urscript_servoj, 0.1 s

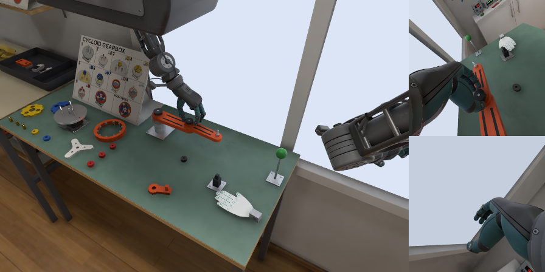R joints 21 89 -104 119 -48 -86 151, 254 -520 1102, 47 -32 -82, 68 -46 57, 55, tips 15 12 124, 24 82 125, 6 81 125, -10 41 66. L joints 66 27 -143 95 -45 -14 108, 284 87 922, -1 -1 -100, -19 98 -1, 33, tips 15 -22 125, 24 -70 125, 6 -70 125, -10 -40 64. Torso joints 683. Base. Camera -370 -406 1555, 63 41 -66, 55 -84 0
servoj([0.3627, 1.5504, -1.8163, 2.0815, -0.8332, -1.4939, 2.6402]) # right
rq_move(110) # right
set_thumb([0.015, 0.012, 0.124]) # right
set_index([0.024, 0.082, 0.125]) # right
set_middle([0.006, 0.081, 0.125]) # right
set_ring([-0.010, 0.041, 0.066]) # right
servoj([1.1602, 0.4750, -2.5038, 1.6506, -0.7856, -0.2467, 1.8926]) # left
rq_move(167) # left
set_thumb([0.015, -0.022, 0.125]) # left
set_index([0.024, -0.070, 0.125]) # left
set_middle([0.006, -0.070, 0.125]) # left
set_ring([-0.010, -0.040, 0.064]) # left
set_torso([0.683])
set_base([0.000, 0.000, 0.0000])

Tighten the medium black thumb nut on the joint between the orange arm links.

servoj([0.3626, 1.5500, -1.8169, 2.0804, -0.8334, -1.4942, 2.6409]) # right
rq_move(111) # right
set_index([0.024, 0.081, 0.125]) # right
servoj([1.0186, 0.5557, -2.3801, 1.7342, -0.4452, -0.6014, 1.7736]) # left
rq_move(168) # left
set_thumb([0.015, -0.023, 0.124]) # left
set_index([0.023, -0.070, 0.126]) # left
set_base([0.000, 0.000, 0.0001])
